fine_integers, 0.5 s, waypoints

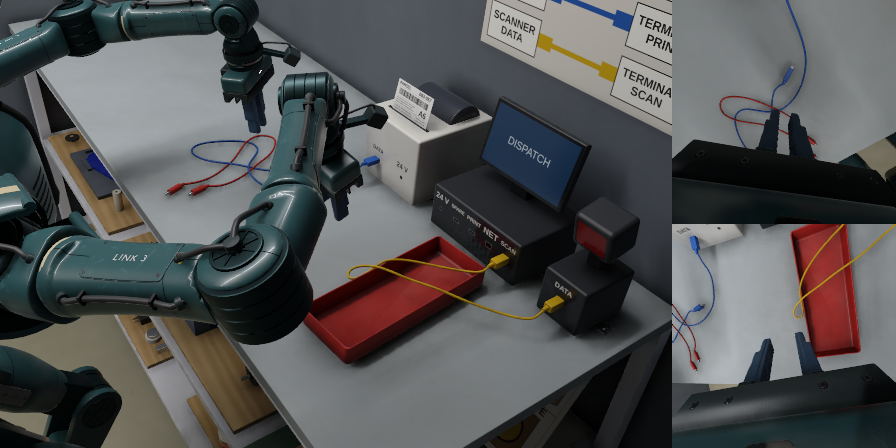R 466 -259 176, 31 14 -94, 0 -99 -14, 32. L 557 70 129, 13 -3 -99, -86 -51 -10, 14. Base. Camera -53 -878 754, 52 60 -61, 77 -63 3
46603,-25902,17567,-29629,375,-4659,3181,55744,6995,12933,-26812,15398,-1978,1431,0,0,0

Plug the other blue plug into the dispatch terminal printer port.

45558,-26858,17930,-29577,325,-4285,3181,58944,1662,8087,-23735,18677,-1791,1431,26,3,2
